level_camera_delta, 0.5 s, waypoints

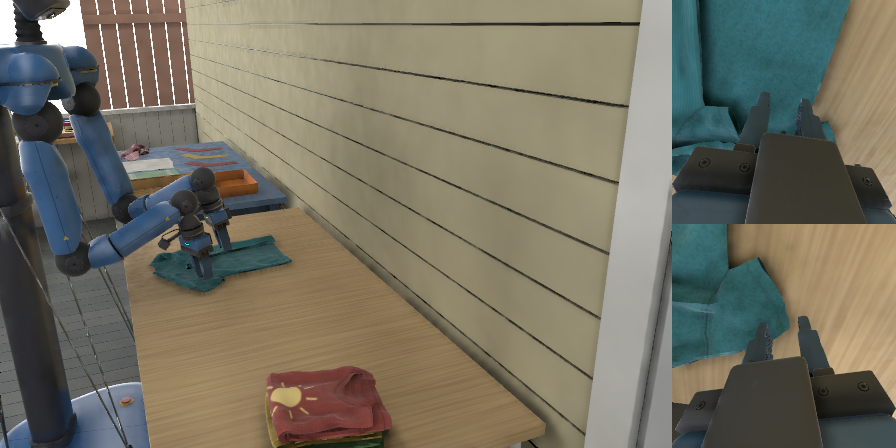R -403 695 1598, 14 99 6, 71 -5 -70, 32. L -369 669 1761, 20 98 7, 49 -3 -87, 32. Base. Camera 753, -1 33 95, 100 3 0

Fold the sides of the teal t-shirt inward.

R493512506498500504500 L614505530500506504500 B500500500
